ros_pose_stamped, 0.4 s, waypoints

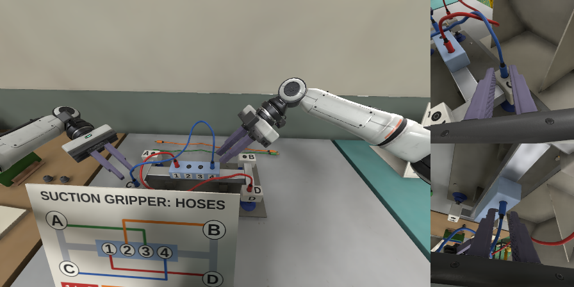R 463 -11 174, -22 67 -71, -95 -32 -2, 23. L 414 294 143, -45 -77 -45, -86 51 0, 23. Base. Head 2 43. Camera 153 2 515, 73 2 -68, 3 -100 0
right_pose: {position: {x: 0.4632, y: -0.0109, z: 0.1741}, orientation: {x: -0.754, y: 0.534, z: 0.306, w: 0.229}}
right_gripper: {position: 0.0232}
left_pose: {position: {x: 0.4139, y: 0.2937, z: 0.1425}, orientation: {x: 0.421, y: -0.740, z: 0.260, w: 0.455}}
left_gripper: {position: 0.0233}
base: {forward: 0.0000, left: 0.0000, turn_left: 0.000}
head: {pan: 0.031, tilt: 0.750}

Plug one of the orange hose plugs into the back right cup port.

right_pose: {position: {x: 0.4858, y: -0.0608, z: 0.2161}, orientation: {x: -0.767, y: 0.537, z: 0.281, w: 0.212}}
left_pose: {position: {x: 0.4541, y: 0.3301, z: 0.1807}, orientation: {x: 0.442, y: -0.753, z: 0.251, w: 0.417}}
